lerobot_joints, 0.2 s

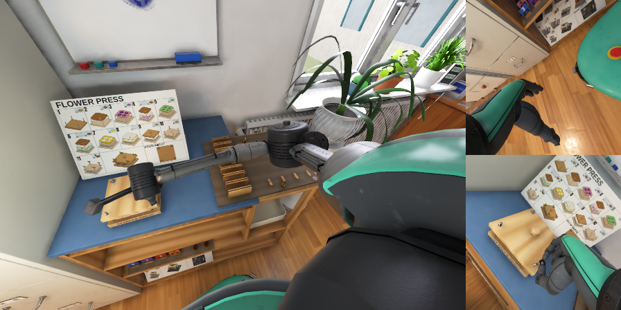R joints 66 26 -87 106 27 -80 79, 463 12 884, 0 -1 -100, 100 7 0, 5, tips 18 32 107, 18 59 109, 7 44 64, -10 42 57, -22 41 52. L joints -15 39 -54 57 -43 -21 100, 50 374 457, -34 19 -92, -94 -2 34, 96, tips 15 12 123, 21 -106 124, 4 -106 125, -13 -107 122, -28 -104 102. Torso joints 311. Base. Head -33 43. Camera 96 -45 1369, 58 -40 -72, -54 -84 3
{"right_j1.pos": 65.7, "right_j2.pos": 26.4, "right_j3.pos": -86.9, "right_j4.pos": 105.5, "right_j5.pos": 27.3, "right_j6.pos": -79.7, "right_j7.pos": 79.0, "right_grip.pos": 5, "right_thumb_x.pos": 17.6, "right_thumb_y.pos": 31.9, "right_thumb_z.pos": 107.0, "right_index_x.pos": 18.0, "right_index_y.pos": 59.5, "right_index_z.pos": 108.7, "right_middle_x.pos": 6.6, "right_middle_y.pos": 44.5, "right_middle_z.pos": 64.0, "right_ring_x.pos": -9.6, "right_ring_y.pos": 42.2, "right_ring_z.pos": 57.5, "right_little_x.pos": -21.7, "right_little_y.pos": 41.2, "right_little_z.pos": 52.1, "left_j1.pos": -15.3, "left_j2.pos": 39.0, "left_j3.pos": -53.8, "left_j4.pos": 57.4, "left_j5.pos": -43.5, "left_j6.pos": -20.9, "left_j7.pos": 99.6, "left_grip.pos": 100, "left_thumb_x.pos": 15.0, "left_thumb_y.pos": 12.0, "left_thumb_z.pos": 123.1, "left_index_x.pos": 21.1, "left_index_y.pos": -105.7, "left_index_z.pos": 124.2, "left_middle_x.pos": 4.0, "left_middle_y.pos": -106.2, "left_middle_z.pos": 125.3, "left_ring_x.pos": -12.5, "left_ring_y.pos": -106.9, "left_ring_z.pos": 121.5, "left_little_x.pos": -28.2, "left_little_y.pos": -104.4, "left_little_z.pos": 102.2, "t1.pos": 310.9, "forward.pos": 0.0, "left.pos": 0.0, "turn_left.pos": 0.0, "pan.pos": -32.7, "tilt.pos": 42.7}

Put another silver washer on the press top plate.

{"right_j1.pos": 65.3, "right_j2.pos": 25.7, "right_j3.pos": -87.2, "right_j4.pos": 105.0, "right_j5.pos": 26.7, "right_j6.pos": -79.6, "right_j7.pos": 79.3, "right_grip.pos": 0, "right_thumb_x.pos": 17.5, "right_thumb_y.pos": 36.2, "right_thumb_z.pos": 104.1, "right_index_x.pos": 19.2, "right_index_y.pos": 52.9, "right_index_z.pos": 105.5, "right_middle_x.pos": 6.6, "right_middle_y.pos": 44.6, "right_middle_z.pos": 64.0, "right_ring_x.pos": -9.8, "right_ring_y.pos": 41.7, "right_ring_z.pos": 57.4, "right_little_x.pos": -21.1, "right_little_y.pos": 40.4, "right_little_z.pos": 52.6, "left_j1.pos": -15.3, "left_j2.pos": 39.0, "left_j3.pos": -53.8, "left_j4.pos": 57.4, "left_j5.pos": -43.5, "left_j6.pos": -20.9, "left_j7.pos": 99.6, "left_grip.pos": 100, "left_thumb_x.pos": 15.0, "left_thumb_y.pos": 12.0, "left_thumb_z.pos": 123.1, "left_index_x.pos": 21.1, "left_index_y.pos": -105.6, "left_index_z.pos": 124.2, "left_middle_x.pos": 4.0, "left_middle_y.pos": -106.2, "left_middle_z.pos": 125.3, "left_ring_x.pos": -12.6, "left_ring_y.pos": -106.9, "left_ring_z.pos": 121.5, "left_little_x.pos": -28.2, "left_little_y.pos": -104.4, "left_little_z.pos": 102.2, "t1.pos": 310.9, "forward.pos": 0.0, "left.pos": -0.1, "turn_left.pos": 0.0, "pan.pos": -32.7, "tilt.pos": 42.7}
